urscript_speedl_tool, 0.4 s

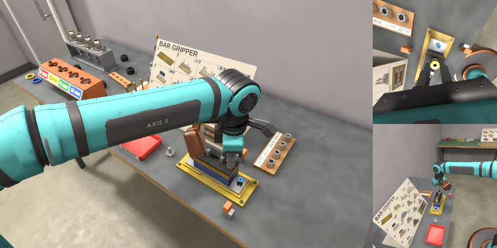R 78 543 432, 0 100 0, -13 0 -99, 24. Camera 666, -6 68 73, 100 9 0

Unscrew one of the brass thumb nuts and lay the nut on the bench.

speedl(in_tool([0.000, 0.001, -0.001, 0.00, 0.00, -0.56]), a=5)
rq_move(166)
